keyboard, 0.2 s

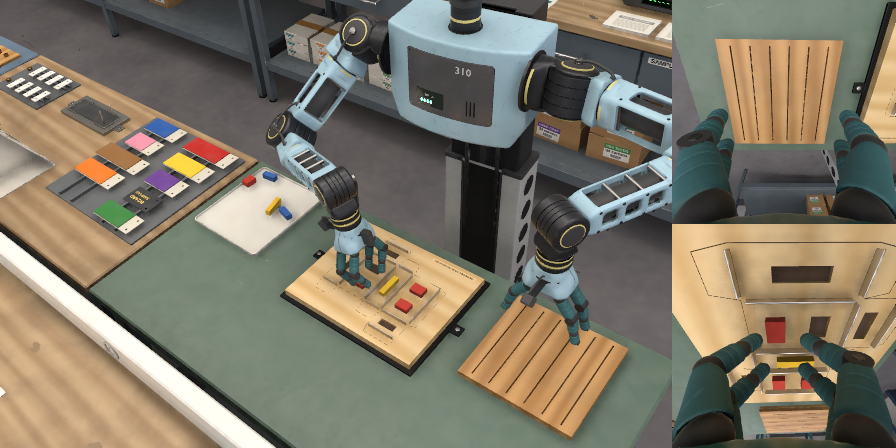R -44 1068 994, 21 97 -15, 64 -3 76, 38, tips 19 -30 132, 19 24 131, -19 24 131, -19 -24 131. L 268 973 778, 0 100 1, -76 -1 65, 112, tips 18 66 131, 19 -66 131, -19 -66 131, -19 66 131. Base. Camera 1124, -7 68 73, 99 10 0

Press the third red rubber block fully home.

R> d4 f2 w5 l1 x5 thumb 0 1 0
